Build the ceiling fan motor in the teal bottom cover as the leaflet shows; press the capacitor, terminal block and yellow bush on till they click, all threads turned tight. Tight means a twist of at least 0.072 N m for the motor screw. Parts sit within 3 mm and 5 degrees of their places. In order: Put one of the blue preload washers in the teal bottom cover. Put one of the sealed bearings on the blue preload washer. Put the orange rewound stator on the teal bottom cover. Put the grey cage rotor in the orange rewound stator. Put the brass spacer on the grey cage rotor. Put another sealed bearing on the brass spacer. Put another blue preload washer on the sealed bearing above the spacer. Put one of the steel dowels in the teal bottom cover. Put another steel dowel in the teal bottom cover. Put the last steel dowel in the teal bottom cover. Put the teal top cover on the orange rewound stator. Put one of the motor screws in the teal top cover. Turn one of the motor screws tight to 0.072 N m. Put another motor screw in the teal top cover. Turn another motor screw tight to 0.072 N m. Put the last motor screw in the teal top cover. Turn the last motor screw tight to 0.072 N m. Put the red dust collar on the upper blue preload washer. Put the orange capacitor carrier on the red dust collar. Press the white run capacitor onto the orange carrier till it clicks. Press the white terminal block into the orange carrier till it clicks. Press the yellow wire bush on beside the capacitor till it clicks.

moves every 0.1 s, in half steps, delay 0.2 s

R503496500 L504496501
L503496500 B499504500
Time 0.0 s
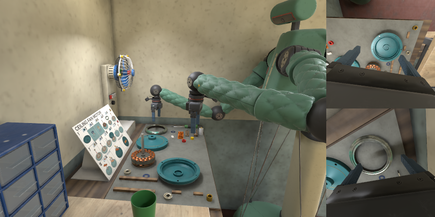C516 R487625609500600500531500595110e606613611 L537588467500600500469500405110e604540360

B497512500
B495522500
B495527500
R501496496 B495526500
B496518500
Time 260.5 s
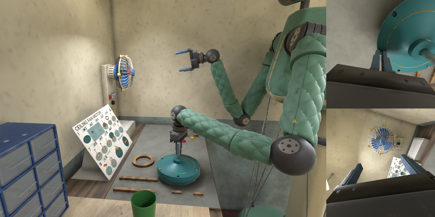C516 R523517575403516519523590537110e640614581 L520630482500600500433500426007e595573381

L501502501499612501500
L501502501500612503500
L501502501501612501500
L501502501500614500500
L501502501499614501500
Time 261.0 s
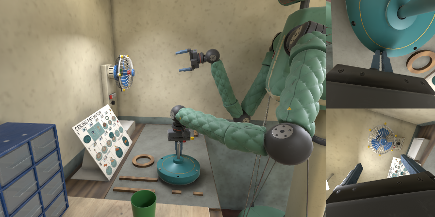C516 R523517575403516519523590537110e640614581 L520630482500600501401500515007e588561377

L501502501501614501500
L501502501501612501500
L501502501501614501500
L501502501500616503500
L501502501500614503500
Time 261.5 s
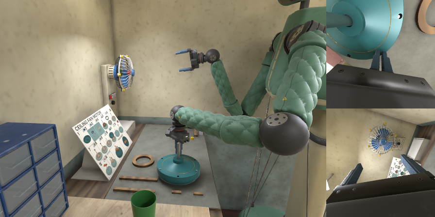C516 R523517575403516519523590537110e640614581 L520630482501600500459500591007e582553375

L501502501500614500500
L501502501500612500500
L501502501501610501500
L501500501501600501500
L501500501500584500500
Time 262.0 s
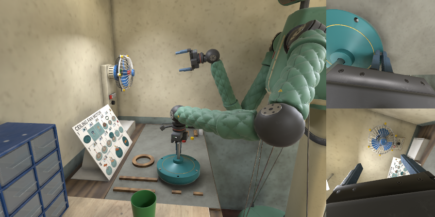C516 R523517575403516519523590537110e640614581 L520630482501600500553500585007e578547374

L501500501499550501500
L501500501501520501500
hold
hold
L501498501499500501510
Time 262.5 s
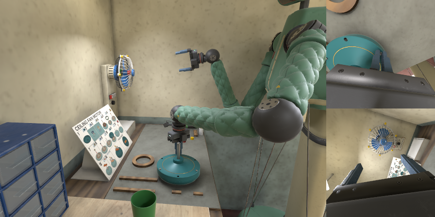C516 R523517575403516519523590537110e640614581 L520630482501600500582499558007e577545374

L501498501499494501506
L501496501500468500500
L504498501500436500500
L504496501500410500500
L504496501500394500500
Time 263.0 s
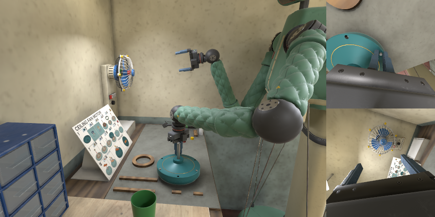C516 R523517575403517519523590537110e640614581 L519630482501600500567500574013e578546374

L504496501500388500500
L503496500499386501500
L501498501499384501500
L501498501500384500500
L501498501500384500500
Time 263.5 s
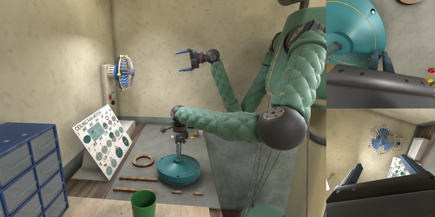C516 R523517575403517519523590537110e640614581 L520630482500600500476500597013e581552375

L501496501500386500500
L504498501499384499500
L503496500499384499500
L503498503500386500500
L503498503499384501500
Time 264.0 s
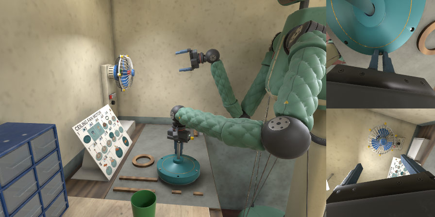C516 R523517575403517519523590537110e640614581 L520630482501600500405500530013e586559376

L501498501499384501500
L501496501500384500500e528552523
L503498500500384500500
L504498501500386500500
L503498500500384500500
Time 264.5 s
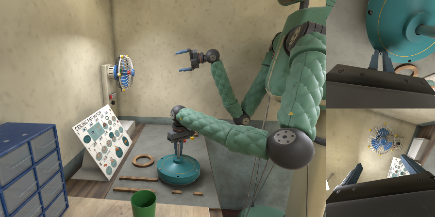C516 R523517575403517519523590537110e640614581 L520630482500600501418500443013e592568379

L503496500500384500500
L501496501499384499500
L503496503499384499500
L503498503499384501500
L503498500499386501500
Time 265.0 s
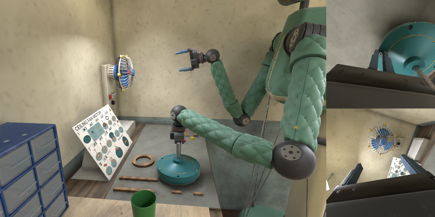C516 R523517575403517519523590537110e640614581 L520630482500600500517500401013e603584388

L501498501500386500500
L501498501500386500500
L503498503497384500500
L504496501497386500500
L504498501499384501500
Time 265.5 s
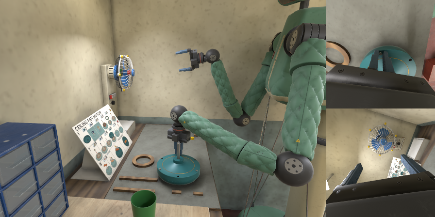C516 R523517575403517519523590537110e640614581 L519630482500600500593500463013e615602404

L501498501499388501500e538556599
L503498503499398501500
L501496501499418499500
L501496501500450500500
hold
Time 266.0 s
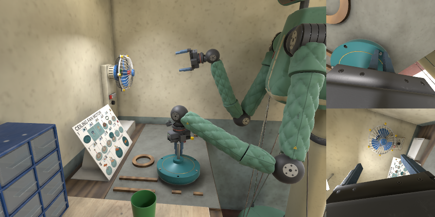C516 R523517575403516519523590537110e640614581 L520630482500600500589500546013e625614423

hold
hold
L503496503499500501487
L503496503
hold
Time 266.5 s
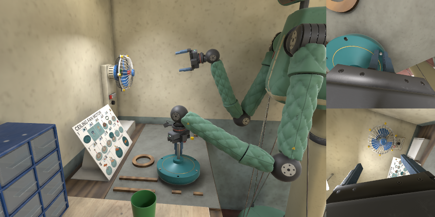C516 R523517575403517519523590537110e640614581 L520630482500600500581500559013e627617430

hold
hold
hold
L501498501500518500500e482490479
L501498501500548500500
L501498501500578500500
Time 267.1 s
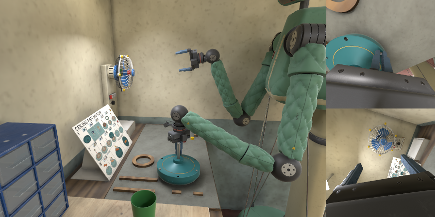C516 R523517575403517519523590537110e640614581 L520630482500600500583500555007e627616429

L501498501500600500500e453448406
L501498501500614500500
L501496501500616500500
L501496501499614501500
L503496503499616501500
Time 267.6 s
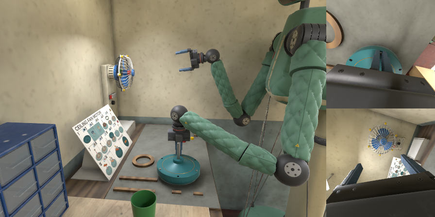C516 R523517575403516519523590537110e640614581 L520630482500600500597500474007e616604407

L503496503500616500500
L503496503500614500500e447428437
L503496503500616500500
L503496503500616500500
L503496503500616500500
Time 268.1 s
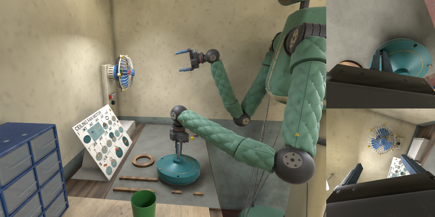C516 R523517575403516519523590537110e641614582 L520630482500600500528500404007e604586389

L503496503500616500500
L501496501501614501500
L503496500501612501500
L503496500500616500500
L503496500500614500500
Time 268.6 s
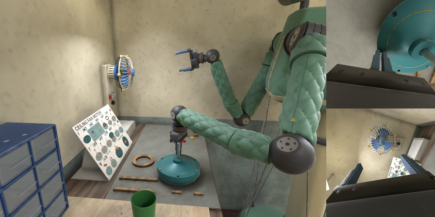C516 R523517575403516519523590537110e641614582 L520630482500600501432500426007e594571380

L501496501500614500500
L501496501500614500500
L501496501499616501500
L501496501499616501500
L501496501500614500500
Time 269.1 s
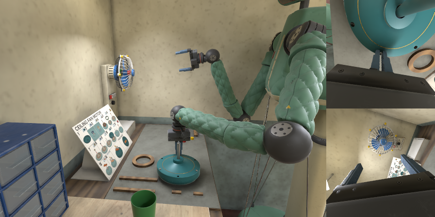C516 R523517575403516519523590537110e641614581 L520630482501600501400501509007e588562377

L501496501500614500500
L501496501501614501500
L501496501501614501500
L501496501501614501500
L501496501500614500500
